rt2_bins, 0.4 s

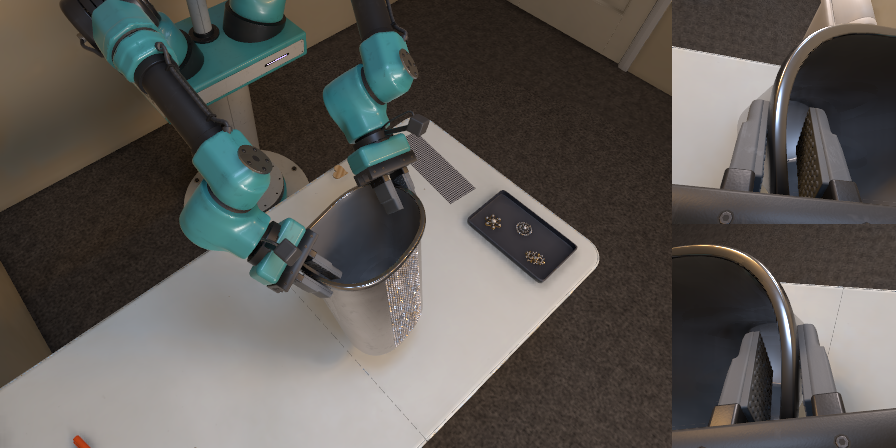R 903 -312 311, 77 41 -49, 39 -91 -16, 21. L 872 -126 316, 86 -18 -48, -11 -98 18, 23. Camera 1149 -512 963, -41 36 -84, 65 76 1

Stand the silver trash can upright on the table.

0 112 66 123 120 178 142 206 103 65 123 121 179 142 200
